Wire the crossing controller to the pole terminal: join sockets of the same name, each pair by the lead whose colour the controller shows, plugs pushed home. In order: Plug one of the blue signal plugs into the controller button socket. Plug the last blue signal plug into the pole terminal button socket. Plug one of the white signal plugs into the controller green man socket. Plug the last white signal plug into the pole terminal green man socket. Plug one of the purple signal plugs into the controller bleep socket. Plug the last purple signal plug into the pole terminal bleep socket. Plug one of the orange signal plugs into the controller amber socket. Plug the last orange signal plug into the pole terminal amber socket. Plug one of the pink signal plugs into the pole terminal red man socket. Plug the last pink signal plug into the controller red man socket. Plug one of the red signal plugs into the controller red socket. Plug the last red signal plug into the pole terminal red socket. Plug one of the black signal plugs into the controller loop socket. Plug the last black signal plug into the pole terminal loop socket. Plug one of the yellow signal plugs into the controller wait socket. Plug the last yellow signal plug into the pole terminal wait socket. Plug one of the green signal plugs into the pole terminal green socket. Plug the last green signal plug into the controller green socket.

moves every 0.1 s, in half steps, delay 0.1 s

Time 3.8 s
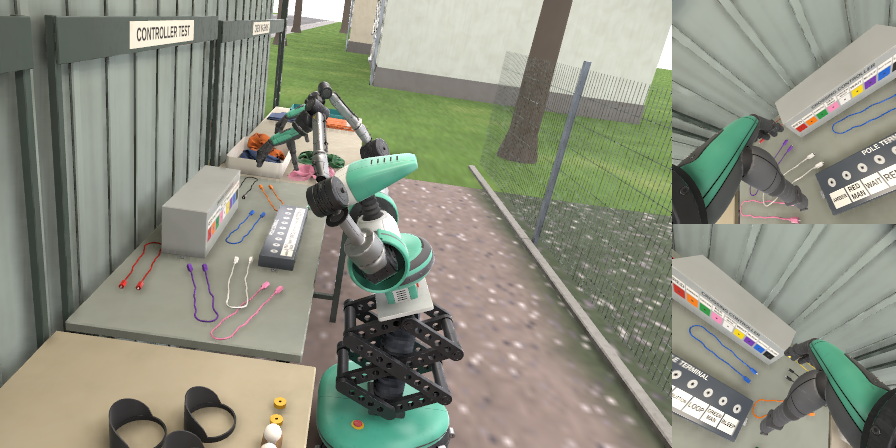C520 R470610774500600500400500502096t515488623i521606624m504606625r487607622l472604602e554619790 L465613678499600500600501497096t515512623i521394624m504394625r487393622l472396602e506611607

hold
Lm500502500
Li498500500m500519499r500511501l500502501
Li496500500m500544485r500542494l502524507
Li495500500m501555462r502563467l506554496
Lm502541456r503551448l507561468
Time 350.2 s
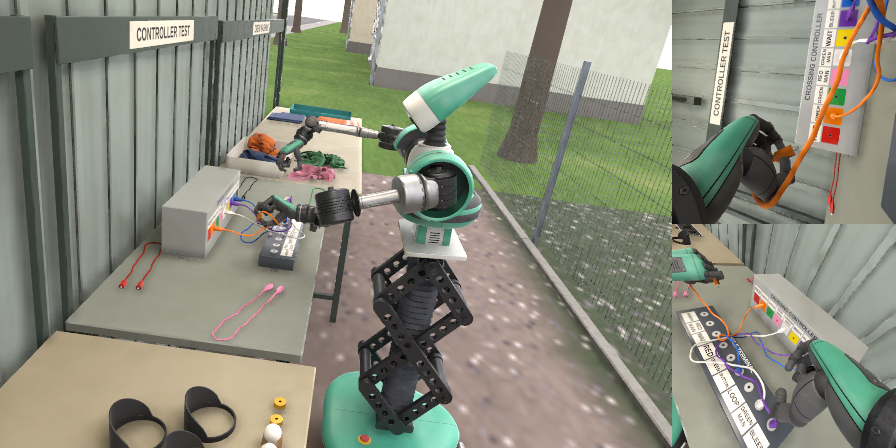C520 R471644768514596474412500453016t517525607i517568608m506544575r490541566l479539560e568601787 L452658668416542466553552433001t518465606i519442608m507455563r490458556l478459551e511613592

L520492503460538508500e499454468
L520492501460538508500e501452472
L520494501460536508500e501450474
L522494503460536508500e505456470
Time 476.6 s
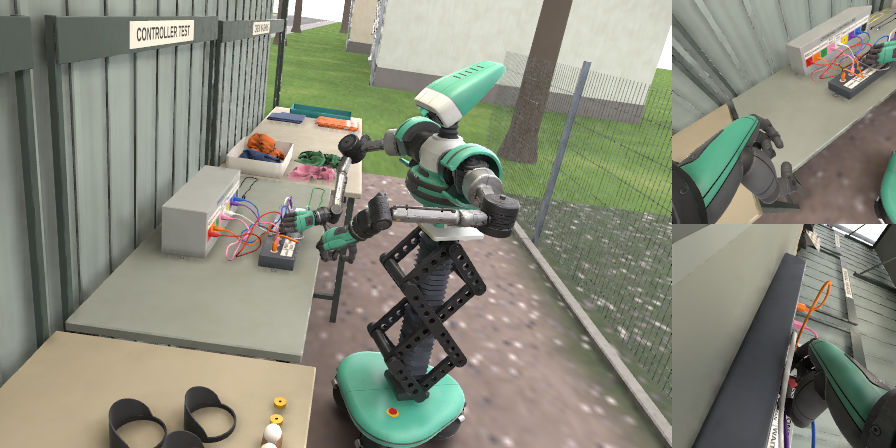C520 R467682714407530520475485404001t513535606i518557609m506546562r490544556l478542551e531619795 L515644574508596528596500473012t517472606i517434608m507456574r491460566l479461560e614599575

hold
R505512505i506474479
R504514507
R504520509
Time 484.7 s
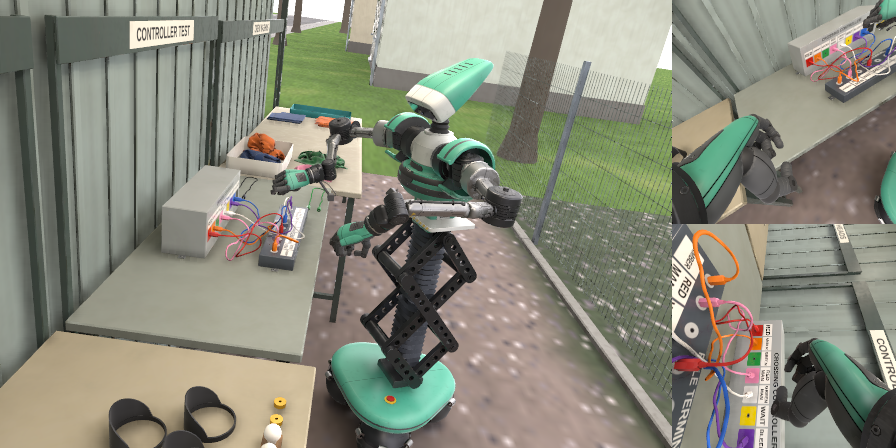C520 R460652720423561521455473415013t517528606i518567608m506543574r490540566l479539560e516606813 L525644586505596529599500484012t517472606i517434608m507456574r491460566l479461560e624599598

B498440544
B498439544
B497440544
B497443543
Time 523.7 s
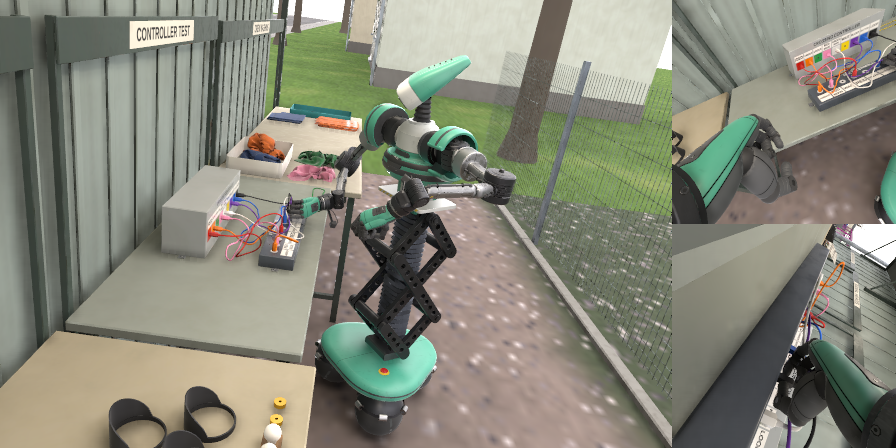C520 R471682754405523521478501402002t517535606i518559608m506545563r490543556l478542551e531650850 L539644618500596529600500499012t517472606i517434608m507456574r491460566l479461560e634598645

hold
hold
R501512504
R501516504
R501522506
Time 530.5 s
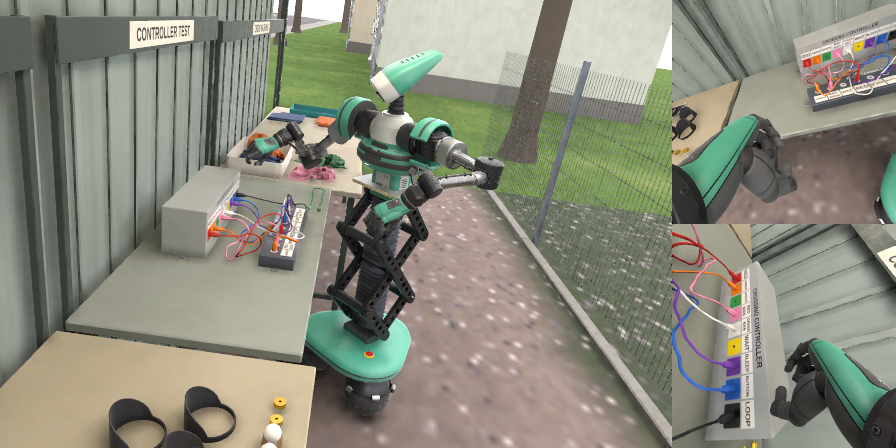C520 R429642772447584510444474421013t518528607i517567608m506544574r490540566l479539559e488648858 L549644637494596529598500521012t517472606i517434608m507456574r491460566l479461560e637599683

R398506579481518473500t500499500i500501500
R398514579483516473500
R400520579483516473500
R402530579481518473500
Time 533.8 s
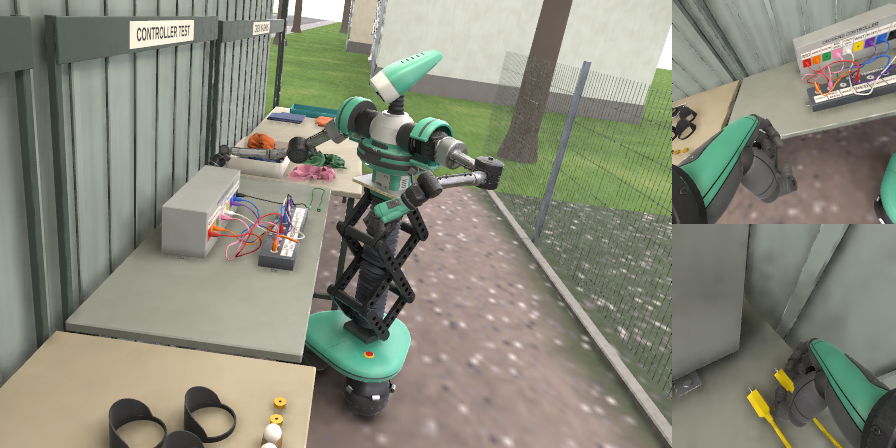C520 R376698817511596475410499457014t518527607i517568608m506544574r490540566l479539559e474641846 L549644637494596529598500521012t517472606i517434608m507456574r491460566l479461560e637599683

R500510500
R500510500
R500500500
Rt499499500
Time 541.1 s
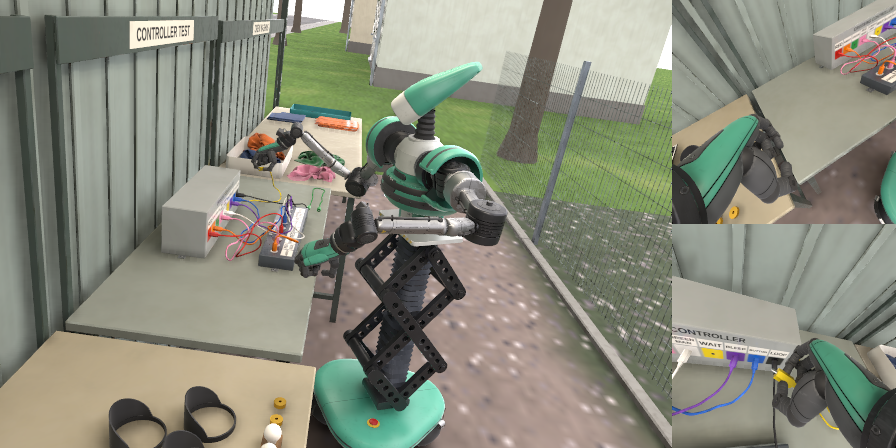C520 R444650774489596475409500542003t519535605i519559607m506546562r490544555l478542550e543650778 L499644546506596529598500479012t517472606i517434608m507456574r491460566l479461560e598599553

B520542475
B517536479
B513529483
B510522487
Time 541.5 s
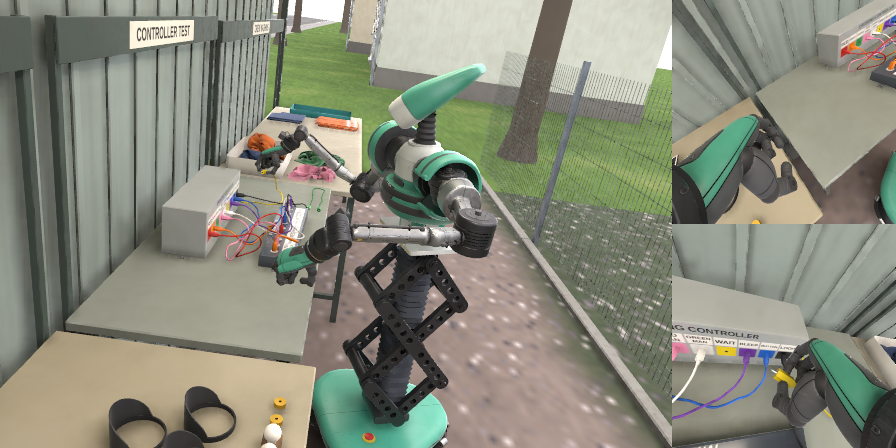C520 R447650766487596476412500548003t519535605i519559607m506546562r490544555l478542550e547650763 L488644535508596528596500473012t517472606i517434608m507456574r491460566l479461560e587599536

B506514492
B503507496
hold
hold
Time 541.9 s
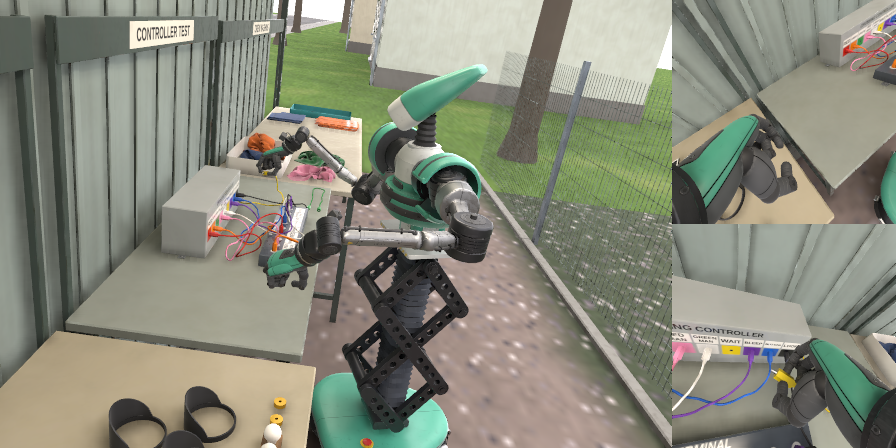C520 R448650764487596476413500549003t519535605i519559607m506546562r490544555l478542550e548650759 L485644532509596528596500471012t517472606i517434608m507456574r491460566l479461560e585599532

hold
hold
hold
R493492490
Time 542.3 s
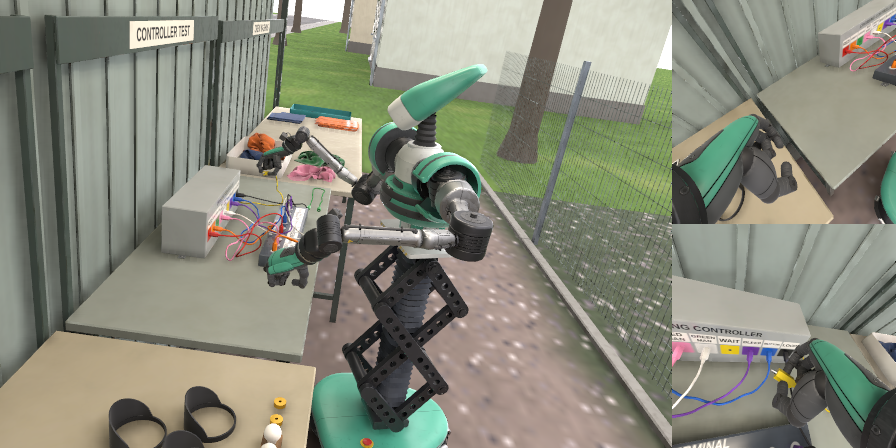C520 R448651765487596476413500549003t519535605i519559607m506546562r490544555l478542550e548650760 L486644533508596528596500471012t517472606i517434608m507456574r491460566l479461560e585599532

R484488481500502500500t500508496m500499501l501500501
R470490466500510500500
R461498452499522498500
R462506449498538496500
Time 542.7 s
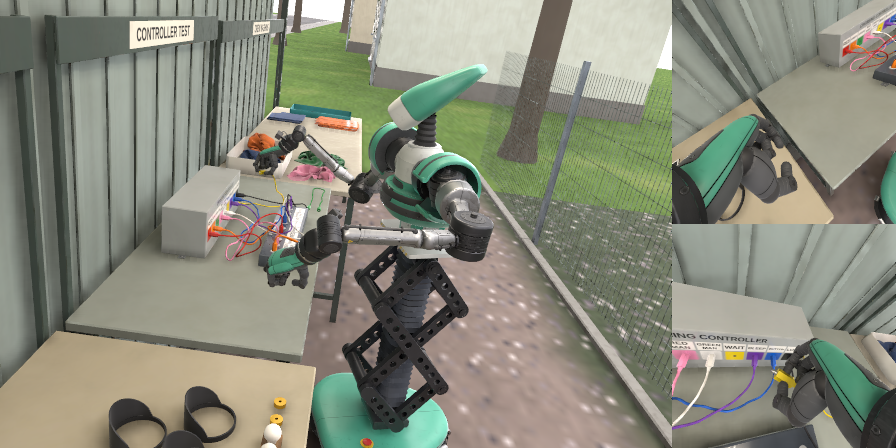C520 R443649758486596477417501555002t518535605i519559607m506545563r490544556l478542551e542649759 L486644533508596528596500471012t517472606i517434608m507456574r491460566l479461560e585599532

R470512457497548495500
R479518461496554495500t501511495i502488493r500499500
R482524462496554495500t502513493i503485491
R485530463498554496500t502516491i503483489
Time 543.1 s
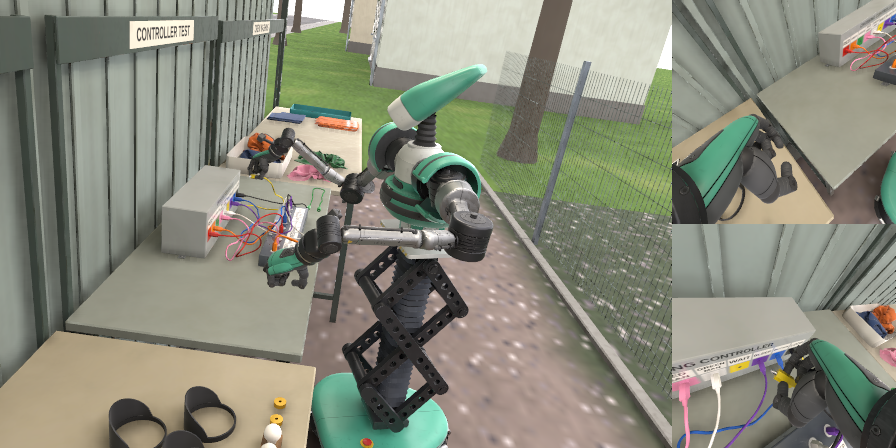C520 R438652750482596480439505579002t518535605i519558607m506545563r490543556l478542551e535649755 L486644533509596528596500471012t517472606i517434608m507456574r491460566l479461560e585599532

R490534465497554495500t502518489i504482487
R497542466497556495500t503521488i505480486
R503548470497556495500t503518490i504482488
R512560474497554495500t502514493i503485491m500501499r499501499l500500499
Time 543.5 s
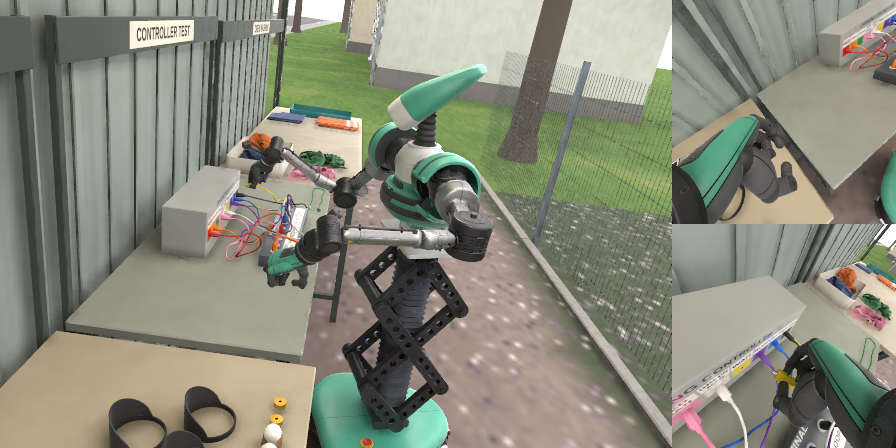C520 R436661743479597487479509597002t518535605i519558607m506545563r490543556l478542551e526652742 L486644533509596528596500471012t517472606i517434608m507456574r491460566l479461560e585599532

R517568481497552495500t501510495i502489494m500501498e494516459
R516580488498542496500t501508496i502491495m500500499e502516468
R506580495498528496500
R494560501499514498500l500500501
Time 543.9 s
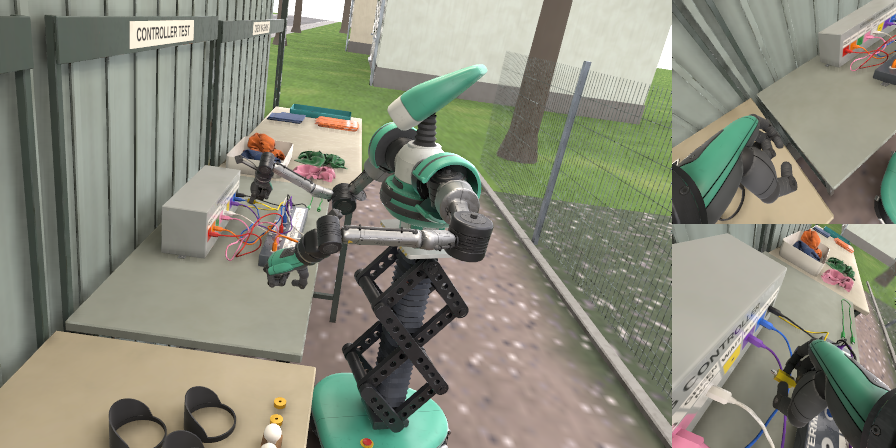C520 R439675740478597492508510599002t518534605i519558607m506545561r489544555l478542550e526655736 L486644533508596528596500471012t517472606i517434608m507456574r491460566l479461560e585599532

R483530502t501510495i502489494m500500501
R487510500
Rt501508496i501490495
R500500500500500500500i501490494
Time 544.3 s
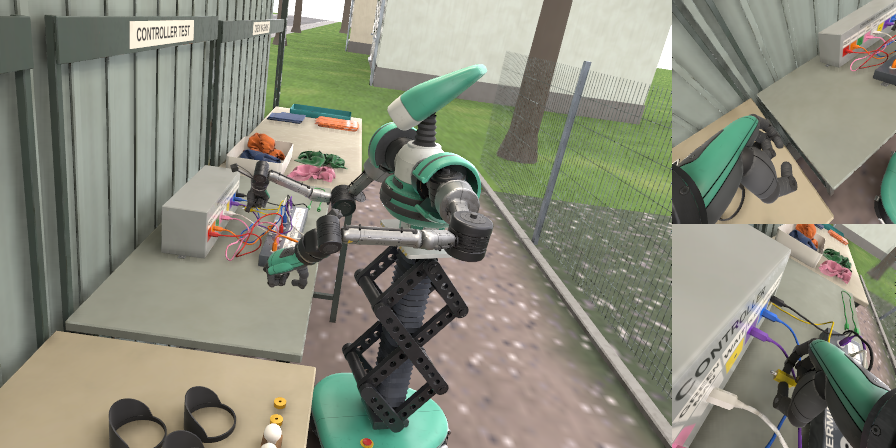C520 R437681740479597492512510599002t518535605i520558607m506545562r489544555l477542551e525655733 L486644533508596528596500471012t517472606i517434608m507456574r491460566l479461560e585599532

Rr500499500
Rt502509496
R500498500
hold
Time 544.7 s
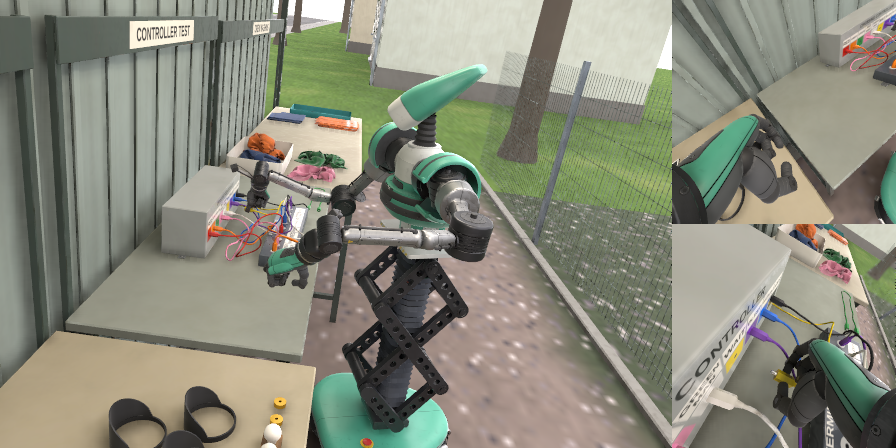C520 R437681740479597492512510599003t518534606i519558607m506545562r489543556l477542551e525655733 L486644533508596528596500471012t517472606i517434608m507456574r491460566l479461560e585599532

hold
hold
R488502503499498498500
R476504505500498496500
R468506507500496496500
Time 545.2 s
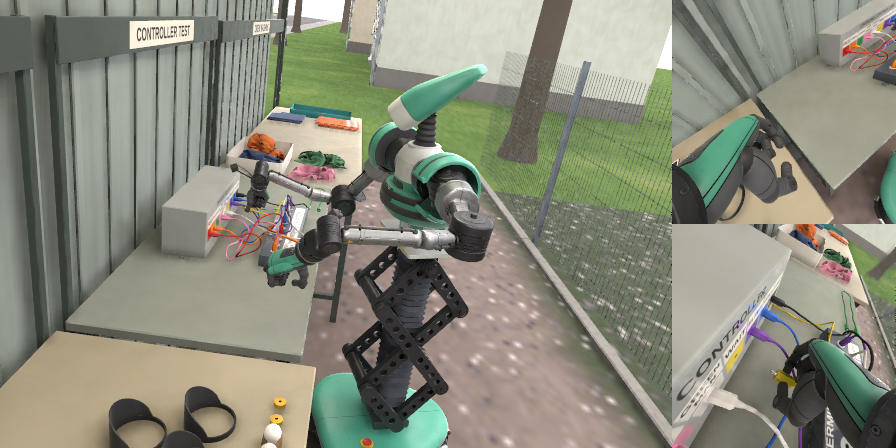C520 R436682740479597492511511599003t518534606i519558607m506545562r489543556l477542551e525655733 L486644533508596528596500471012t517472606i517434608m507456574r491460566l479461560e585599532

R463506507500496496500
R469504506
R477500502t502511494
R489500501t502510495
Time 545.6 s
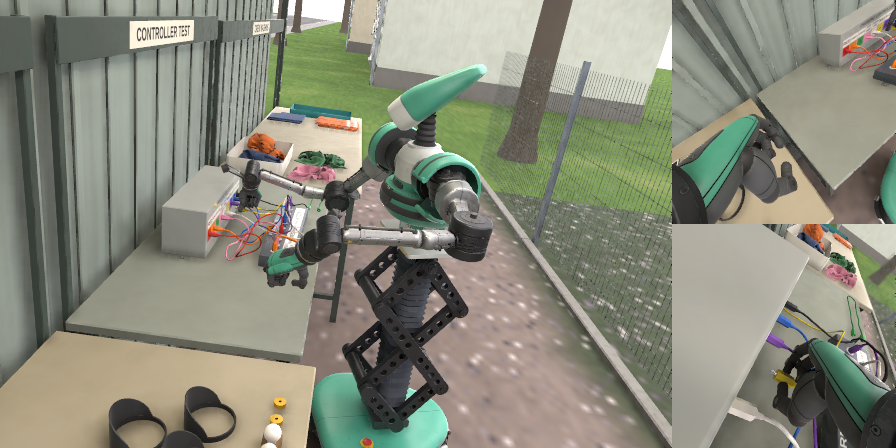C520 R429683741482598492509510599003t518534606i519558607m506545562r489543556l477542551e518651731 L485644533508596528596500471012t517472606i517434608m507456574r491460566l479461560e585599532

Rt502509495i501491495
R500500500
hold
hold
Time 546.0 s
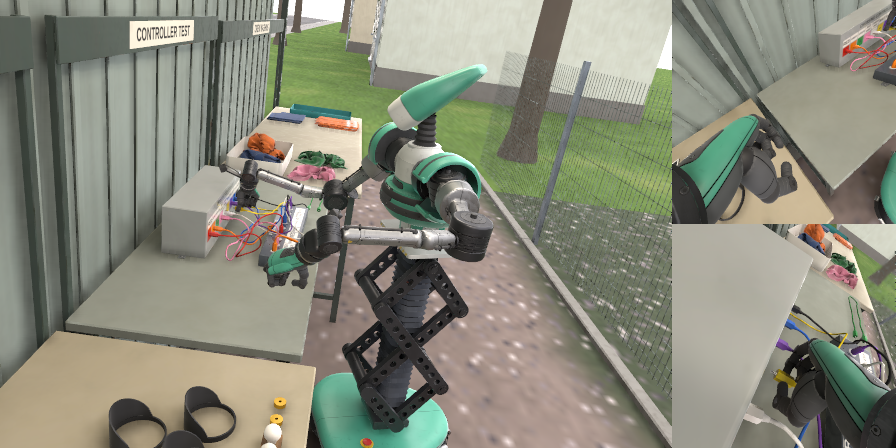C520 R427683741482598492509510599003t518534605i519558607m506545562r489543556l477542551e517650731 L486644533508596528596500471012t517472606i517434608m507456574r491460566l479461560e585599532

R496500500500498500500
R489500501499496498500
R483498502
R481498502499496498500
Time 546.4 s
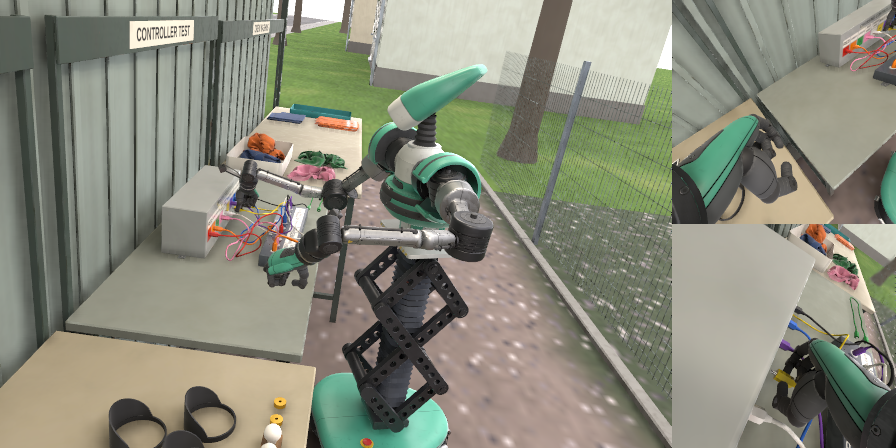C520 R426683741483598491508510599003t519534605i519558607m506545562r489543556l477542551e516650731 L486644533508596528596500471012t517472606i517434608m507456574r491460566l479461560e585599532

R483500502
R487500500
R488498499
R489500501
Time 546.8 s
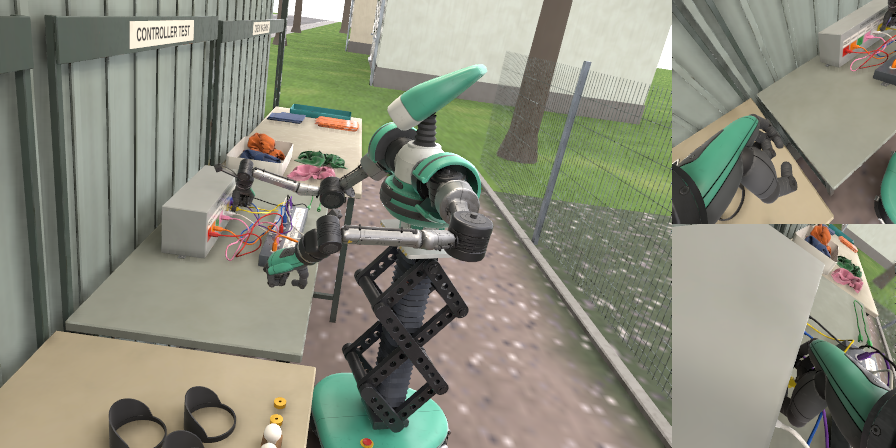C520 R423683742484598490506511599003t519534605i519558607m506545562r489543556l477542551e513647730 L486644533508596528596500471012t517472606i517434608m507456574r491460566l479461560e585599532

R487498500
R483498497t502512494i502489494
R478498495t503514492i503486492
R475498494t503517491i502484490
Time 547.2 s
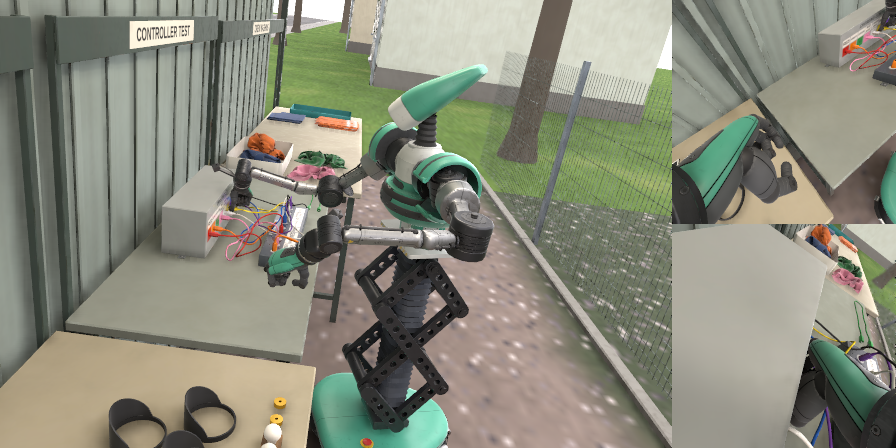C520 R421683742484598491507511599002t518534605i519558607m506545562r489543556l477542551e512646729 L486644533508596528596500471012t517472606i517434608m507456574r491460566l479461560e585599532

R475498494t504519489i504482488
R477498493t505520488i505480487
R479498493t505521487i505478485
hold
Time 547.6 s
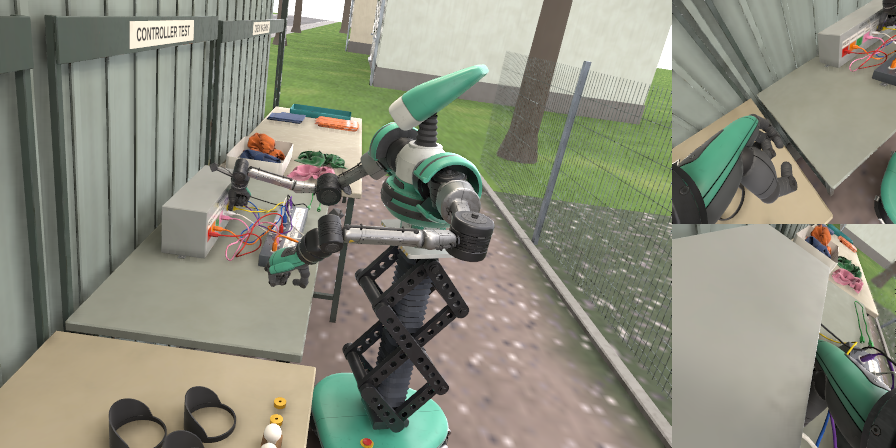C520 R419683742484598491508511599001t516536604i518559607m506545562r489543555l477542551e509644727 L486644533508596528596500471012t517472606i517434608m507456574r491460566l479461560e585599532

hold
R495498498t504516492i504483490
R507500501t501505497i501493497
R507500501t500499500i500499500
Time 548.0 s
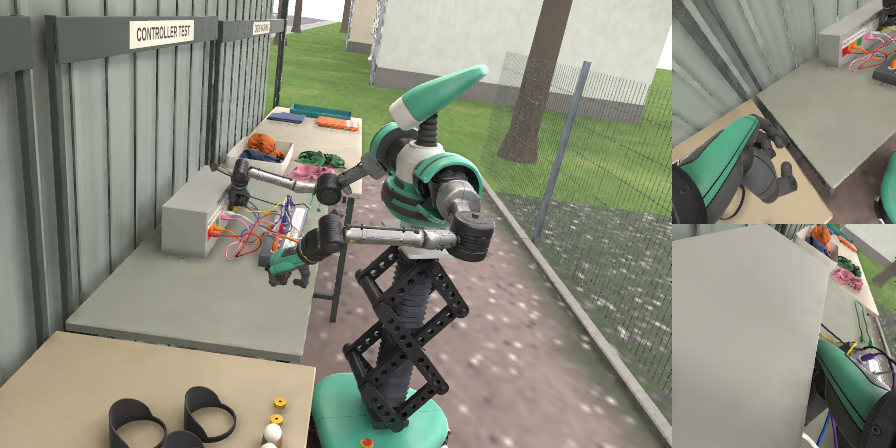C520 R419683742483598491507511599001t515536604i518559607m506545562r489543556l477542551e510645728 L486644533508596528596500471012t517472606i517434608m507456574r491460566l479461560e585599532

Rt500499500i500501500
Rt500498500i500501499
Rt500497501i500501499
Rt499494500i499504500m500499502r500499502l500499501
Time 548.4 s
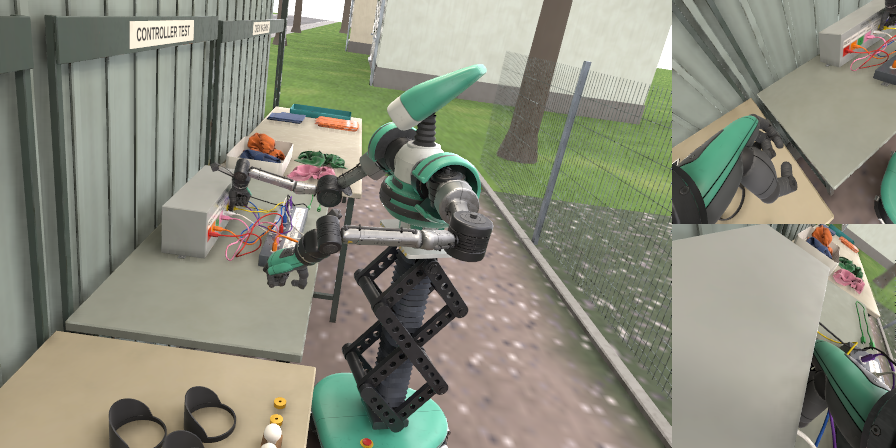C520 R420683742483598490506511599004t516534605i518561608m506545562r489543556l477542551e511646729 L486644533508596528596500471012t517472606i517434608m507456574r491460566l479461560e585599532

Rt500494501i499505500m500499505l501498505
Rt501496500m500500506r500499505l501499503
Rt502498501i500502500m500500506l501499505
Rm500500506r500499506
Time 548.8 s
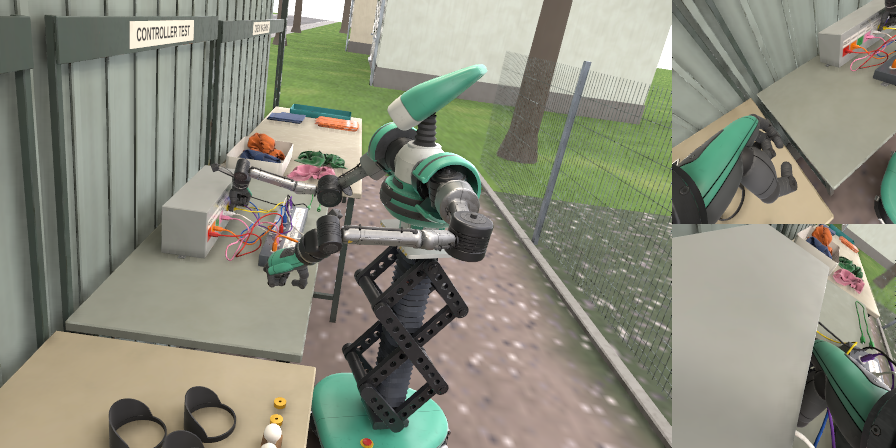C520 R420683742484598490506511599011t515529605i518565607m506544567r490542558l478540554e511646729 L486644533508596528596500471012t517472606i517434608m507456574r491460566l479461560e585599532

Rt502498502i500501501m500499505l500500503
Rr500498503
Rr500500502l501500501
R499502503m500500502r500500502
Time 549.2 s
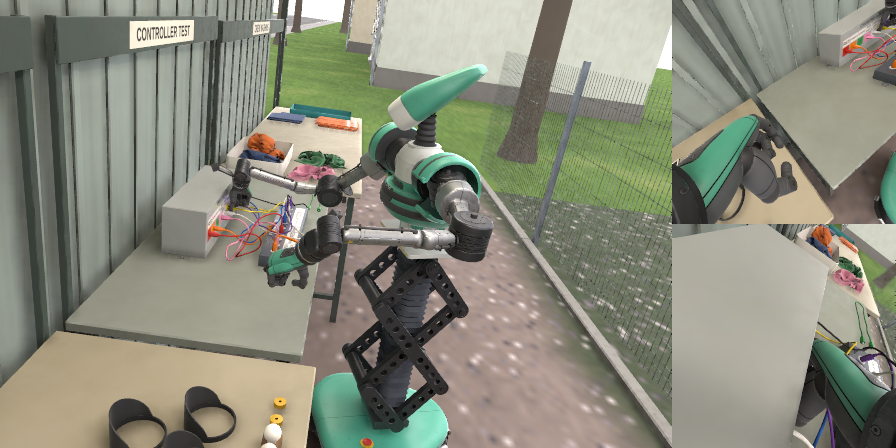C520 R420683742484598491506511599012t518528607i518566608m506543573r490540564l478540558e511646729 L486644533508596528596500471012t517472606i517434608m507456574r491460566l479461560e585599532

hold
Rl500499501
hold
R500496500t500499500m500501502
R503484501i499501501
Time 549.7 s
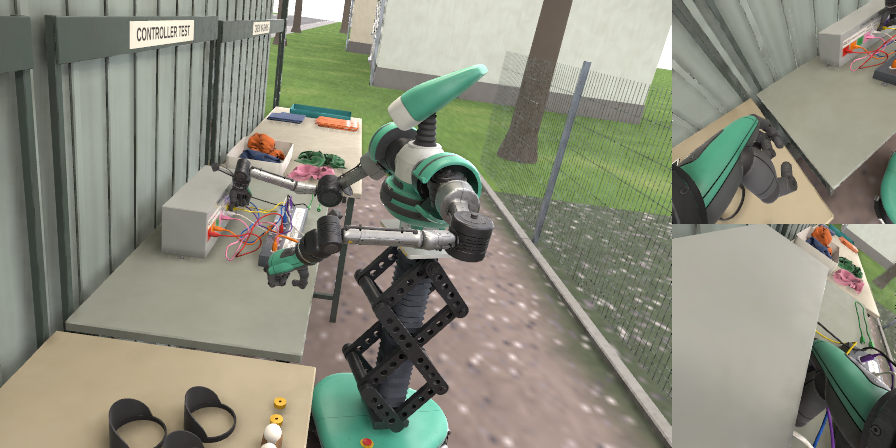C520 R420683742484598491506511599012t518527607i518566608m506543574r490540566l478539559e511646729 L486644533508596528596500471012t517472606i517434608m507456574r491460566l479461560e585599532

R509464500500494500500i499500500
R516442497501486502500t500501500i500499500m500500499
R522428496500474504500t499501499e522506536
R526426494500460504500e531508547
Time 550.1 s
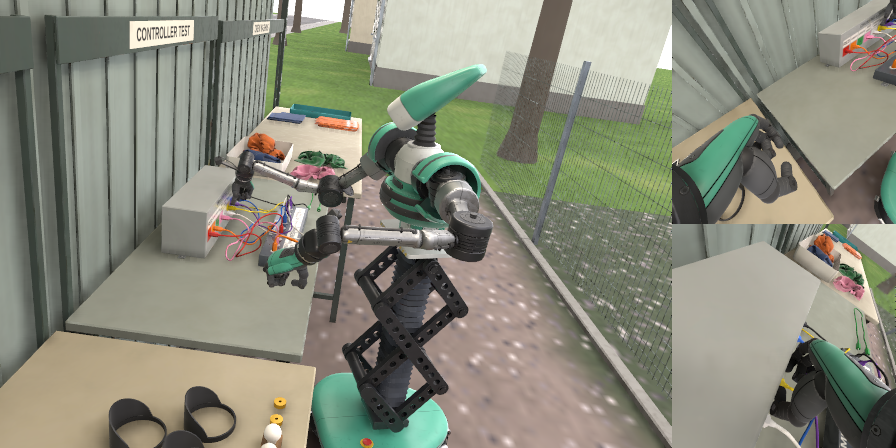C520 R422674741483598490500510599013t518527607i517566608m506544575r490540566l478539559e513646731 L485644533509596528596500471012t517472606i517434608m507456574r491460566l479461560e585599532

R527432492501450506500e537510549
R524442491501448506500
R519454489501448506500
R512464488501448506500
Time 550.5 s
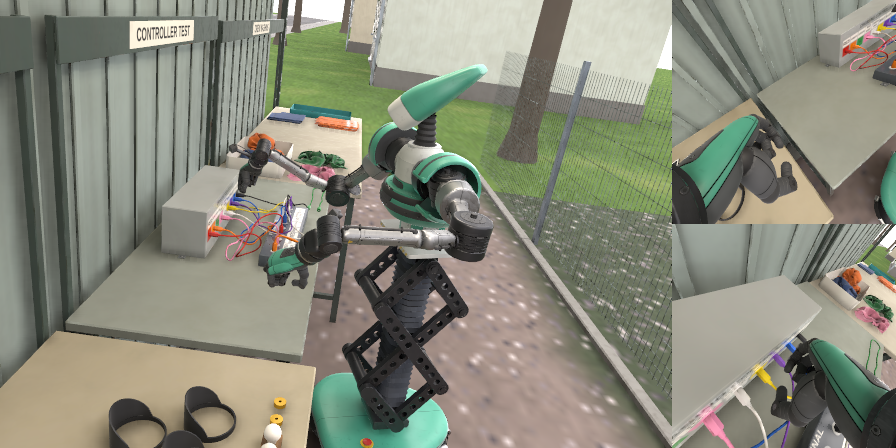C520 R428660739483597484461508592012t517528606i517566608m506544574r490540566l478539559e521649742 L486644533509596528596500471012t517472606i517434608m507456574r491460566l479461560e585599532

R510472489501448506500
R510472489501446506500
R510474489501448506500
R509474487499448507500
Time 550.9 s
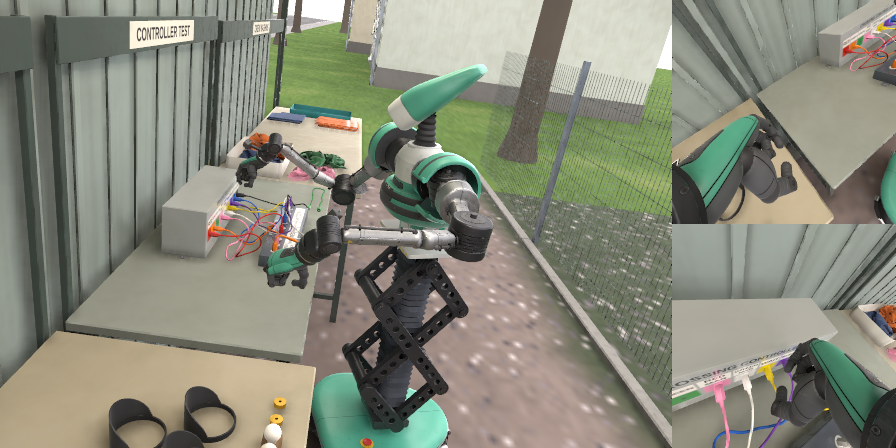C520 R430654737485597480432505573012t517528606i517566608m506544574r490540566l478539559e526649747 L486644533508596528596500471012t517472606i517434608m507456574r491460566l479461560e585599532

R508474489499450507500
R506476490501456506500
R505482493500466504500
R504488494499476503500
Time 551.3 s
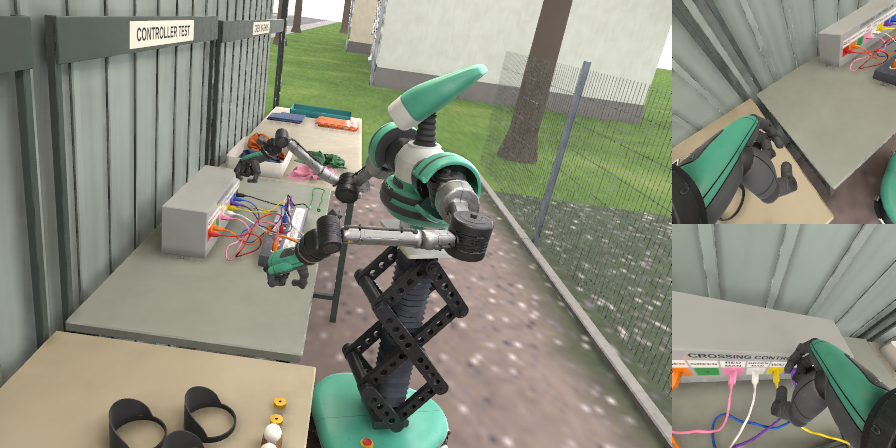C520 R432649734489596476412501547012t517528606i517566608m506544574r490540566l478539559e530648752 L486644533508596528596500471012t517472606i517434608m507456574r491460566l479461560e585599532

R503494496499486503500
hold
R500498500500500500500
hold
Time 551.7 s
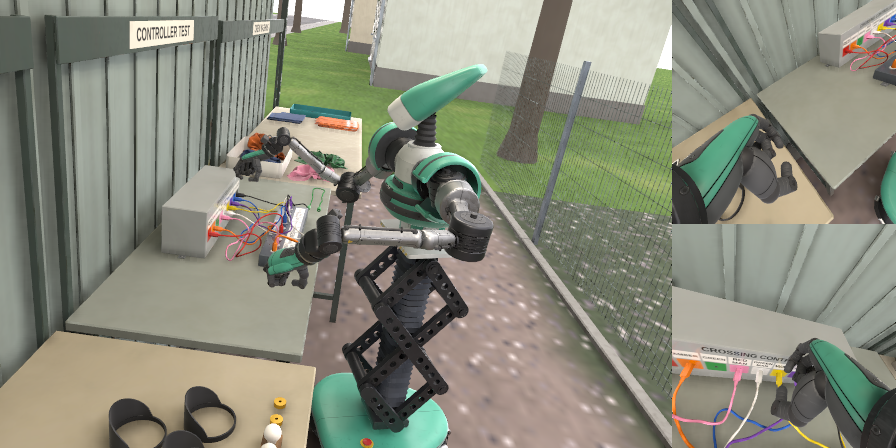C520 R432648733489596474408500539012t517528606i517566608m506544574r490540566l478539559e531648753 L486644533508596528596500471012t517472606i517434608m507456574r491460566l479461560e585599532

hold
B499498499
B498492497
B496484495
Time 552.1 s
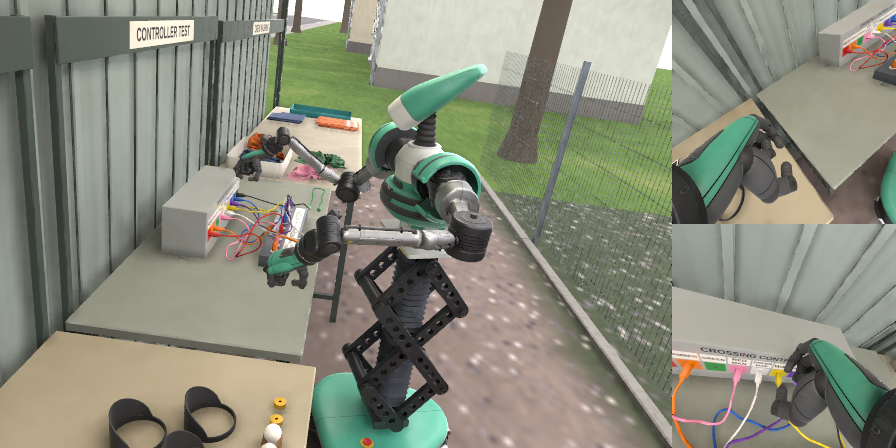C520 R432648734489596475408500539012t517528606i517566608m506544574r490540566l478539559e531647753 L485644533509596528596500471012t517472606i517434608m507456574r491460566l479461560e585599532

R501502506 B494476492
B492469488
B490462486
B489457484
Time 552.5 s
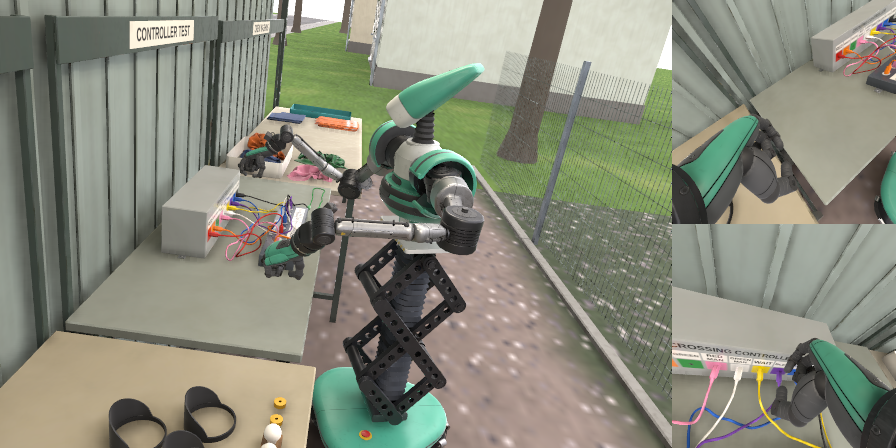C520 R435648752489596475409500542012t517528606i517566608m506544574r490540566l478539559e534648769 L482644550509596528595500468012t517472606i517434608m507456574r491460566l479461560e581599545

B487452483
B487449481
B486447480
B486447480
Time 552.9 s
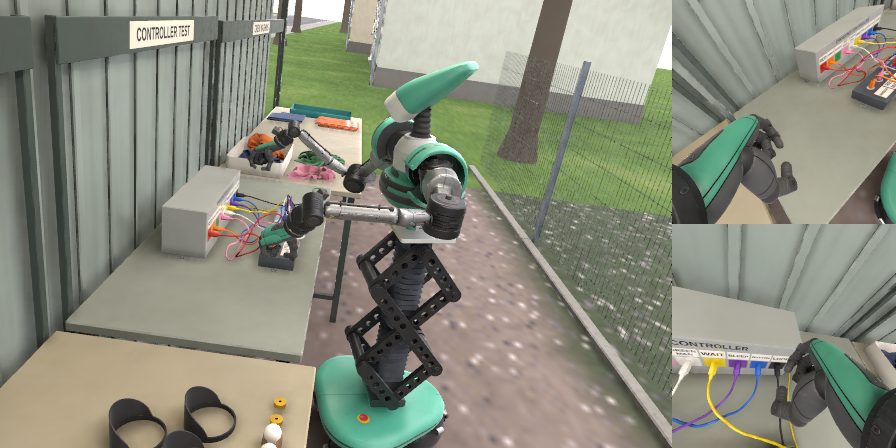C520 R440648778487596476411500546012t517528606i517566608m506544574r490540566l478539559e539648786 L477644573511596527593500464012t517472606i517434608m507456574r491460566l479461560e577599561

B486448481
B487450482
B487454483
B489459484
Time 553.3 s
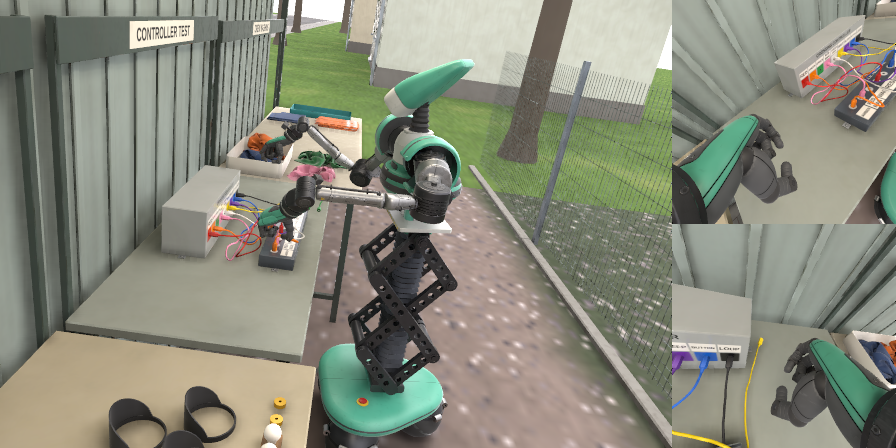C520 R449648811486596476414500552012t517528606i517566608m506544574r490540566l478539559e549648816 L473644605512596526591500458012t517472606i517434608m507456574r491460566l479461560e571599589

B491464486
B493471489
B494478493
B496487495
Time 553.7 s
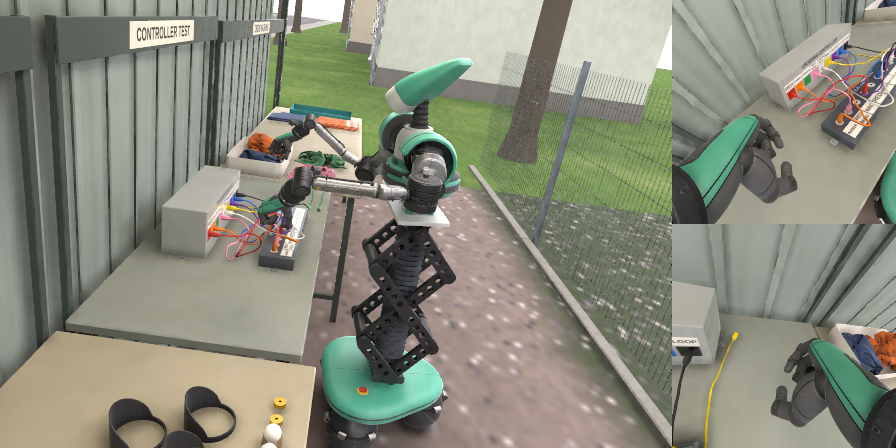C520 R454649828485596476416500554012t517528606i517566608m506544574r490540566l478539559e553648828 L472644621513596526589500455012t517472606i517434608m507456574r491460566l479461560e569599601

hold
hold
hold
hold
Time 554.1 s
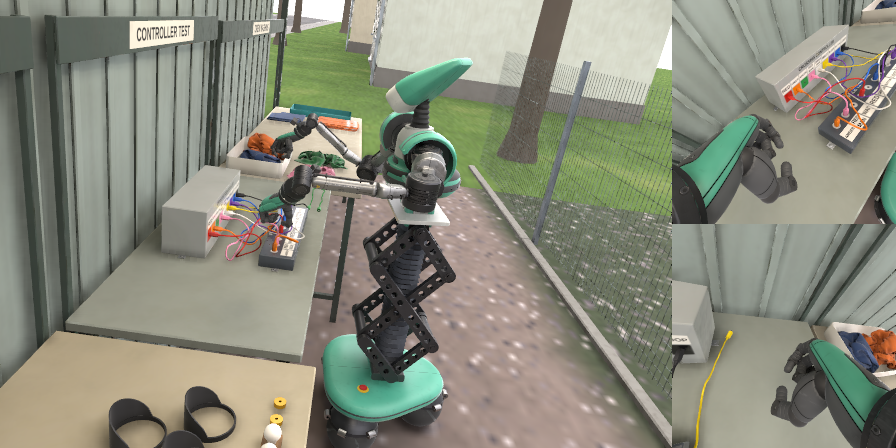C520 R455648830485596477416500555012t517528606i517566608m506544574r490540566l478539559e555648832 L472644623513596526589500455012t517472606i517434608m507456574r491460566l479461560e569599604

hold
hold
hold
hold
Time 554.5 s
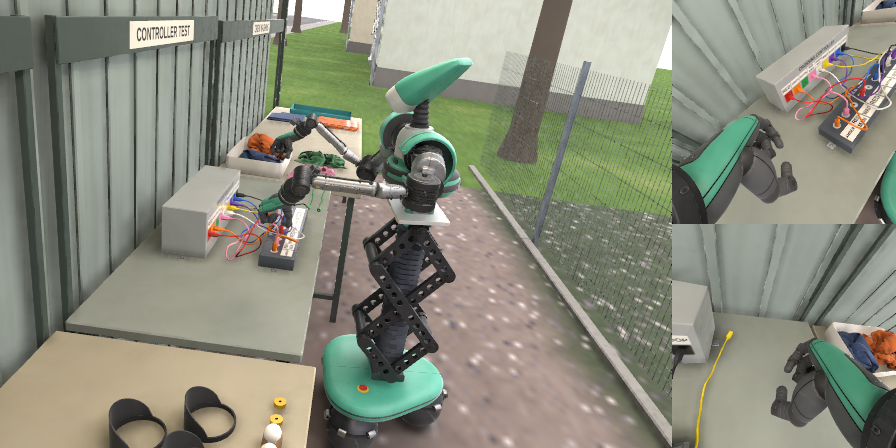C520 R455648830485596477416500555012t517528606i517566608m506544574r490540566l478539559e555648832 L472644623513596526589500455012t517472606i517434608m507456574r491460566l479461560e569599604

hold
E510500
E535500
E567500
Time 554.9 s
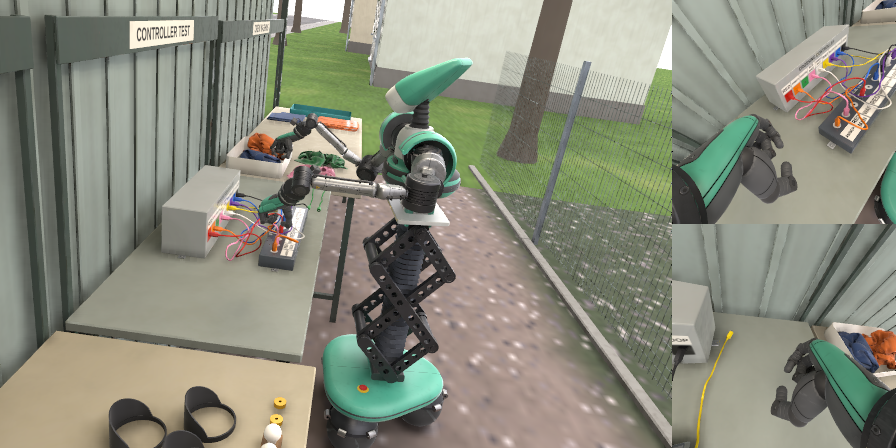C520 R455648830485596477416500555012t517528606i517566608m506544574r490540566l478539559e555648832 L471644623513596526589500455012t517472606i517434608m507456574r491460566l479461560e569599604

E591500
E595500
E577500
hold
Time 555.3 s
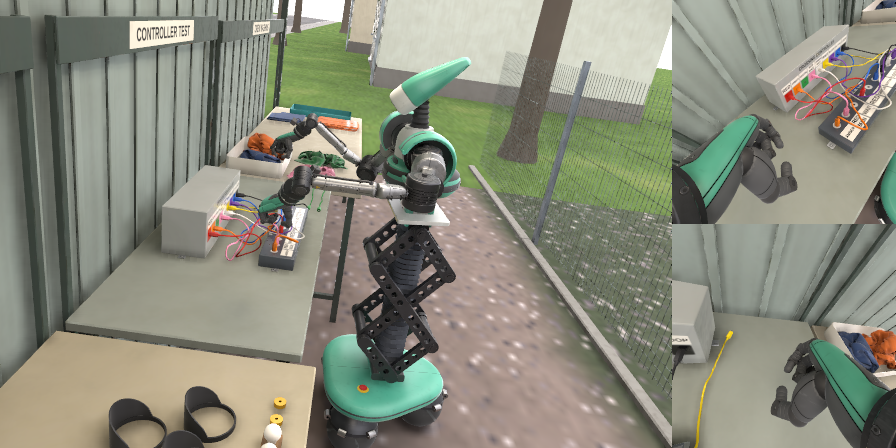C520 R455648830485596477416500555012t517528606i517566608m506544574r490540566l478539559e555648832 L472644623513596526589500455012t517472606i517434608m507456574r491460566l479461560e569599604

hold
hold
hold
hold
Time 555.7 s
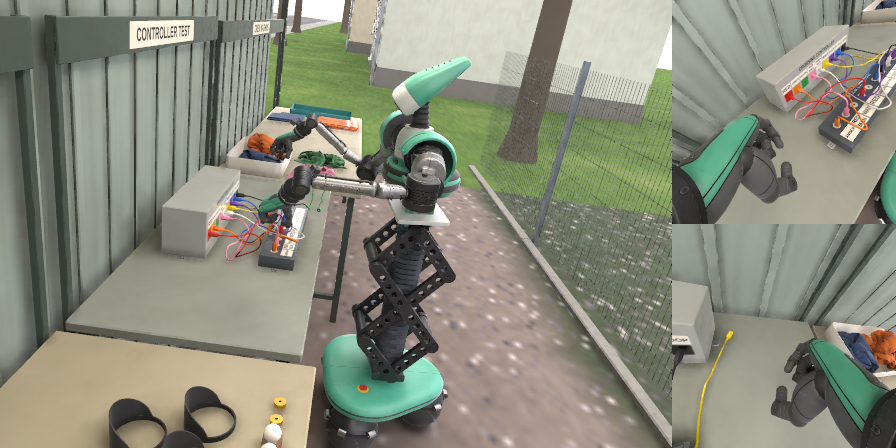C520 R455648830485596477416500555012t517528606i517566608m506544574r490540566l478539559e555648832 L472644623513596526589500455012t517472606i517434608m507456574r491460566l479461560e569599604

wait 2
R499492492500496500500t501504500i501495499
R497486480502490500500
R491486451504478499500i500495500
R485494423504470499500t500502500i500495500
R476510403504466497500t500502500
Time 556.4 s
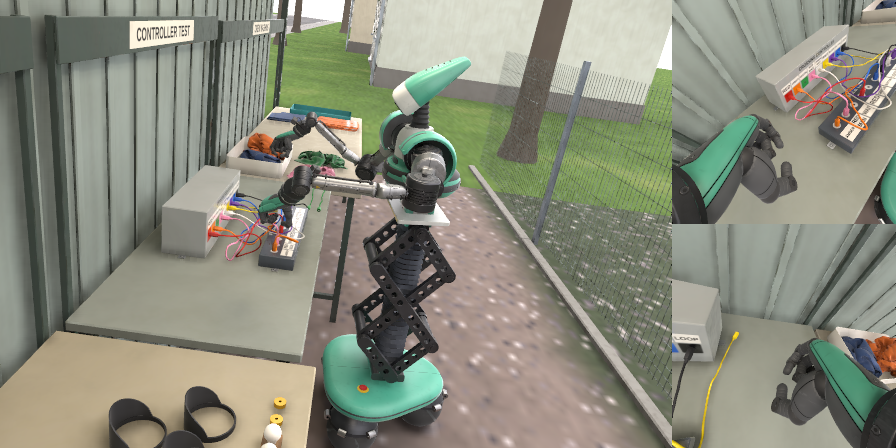C520 R454646825487596477412500548006t518531606i518561608m506544574r490540566l478539559e553647832 L472644623513596526589500455012t517472606i517434608m507456574r491460566l479461560e569599604

R470530393504466497500t500502500i501495500
R465552398502468500500t500503500i501495500
R462568408502470500500t500503500i501495500
R459584425502474500500t500503500i501495500
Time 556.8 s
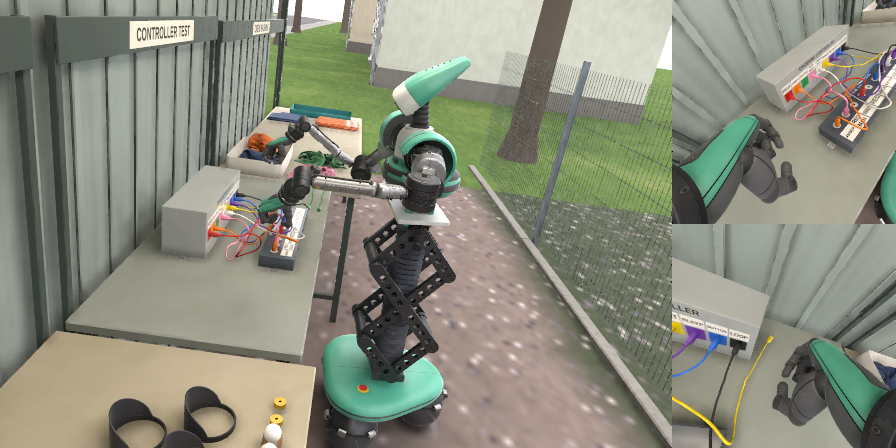C520 R447654802495597478403500523000t518535606i519555608m506544574r490540566l478539559e546648825 L471644623513596526589500455012t517472606i517434608m507456574r491460566l479461560e569599604

R457594442502476500500t500503500i500497500
R456606460502480502500t500503500
R460610474502486502500t500503500
R470606486t500504500
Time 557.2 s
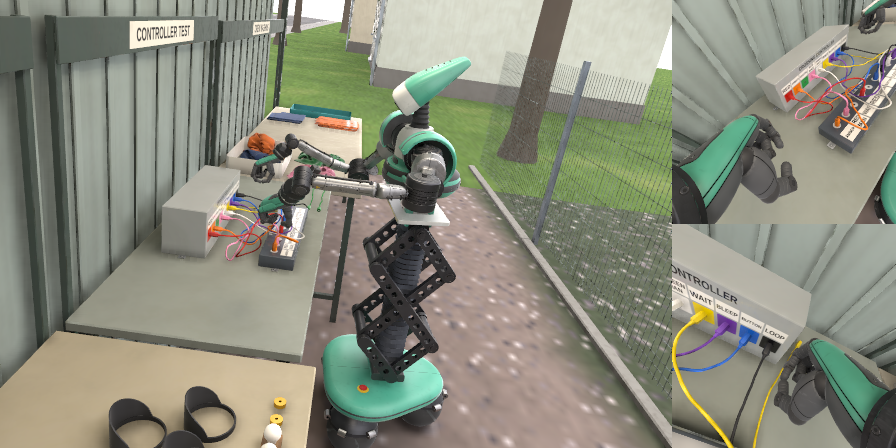C520 R440671791499598479400500508000t518538606i519551608m506544574r490540566l478539559e543650819 L472644623513596526589500455012t517472606i517434608m507456574r491460566l479461560e569599604

R479594497500498500500t500505500
R492572501t500502498i501497498l501500500
R498546502t500502498m500500498r500500498l501500498
R500522502m500500497r500500497
